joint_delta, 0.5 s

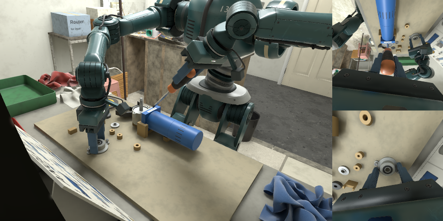R joints 81 10 -95 57 -94 79 -78, 567 -60 32, 0 0 -100, 81 58 0, 52. L joints 103 57 -96 120 -62 57 133, 386 90 229, 0 -62 -79, 97 -20 16, 29. Torso joints 423. Base. Camera 875 406 438, -71 -52 -47, -62 78 7

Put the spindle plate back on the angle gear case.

R500500500500500500500448 L500500500500500500500471 B500500500
